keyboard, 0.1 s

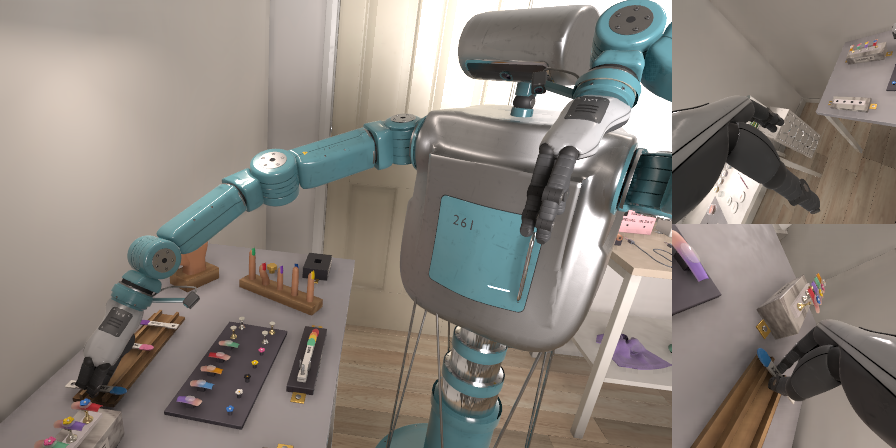R -349 506 543, -34 94 3, -11 0 -99, 0, tips 15 37 124, 16 59 125, 6 44 72. L 256 139 455, 0 100 0, 63 0 78, 96, tips 15 12 123, 21 -106 124, 4 -106 125. Base. Camera 532, 3 35 94, 100 -7 0

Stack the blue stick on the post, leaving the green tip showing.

R> middle 0 0 -1
